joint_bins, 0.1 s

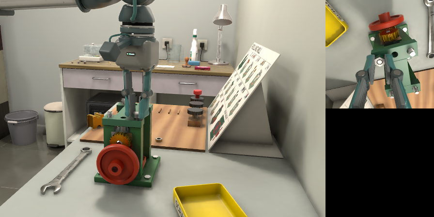R joints 0 94 149 149 0 -94 104, 805 -2 165, 0 0 -100, -97 24 0, 16. Torso joints 653. Base. Camera 931 -569 336, -13 95 -28, 99 14 3

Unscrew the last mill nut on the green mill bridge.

128 128 128 128 128 128 85 1 128 128 128 128
